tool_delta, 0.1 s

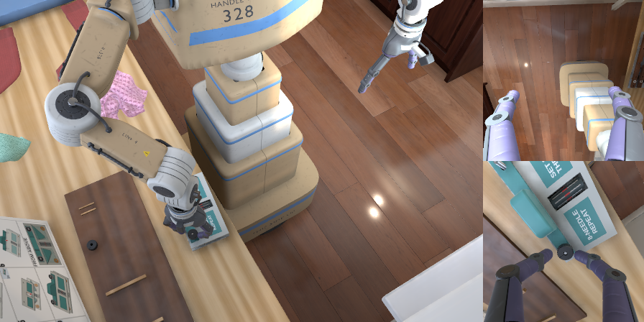R -132 1004 386, 0 100 0, 98 0 -22, 31, tips 0 -24 145, 0 24 146. L 341 806 704, 0 100 0, -87 0 -50, 126, tips 0 75 146, 0 -74 147. Base. Camera 1778, -1 86 50, 100 1 0

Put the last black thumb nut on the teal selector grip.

R499494479500500483501t500499501i500500500 L500500500
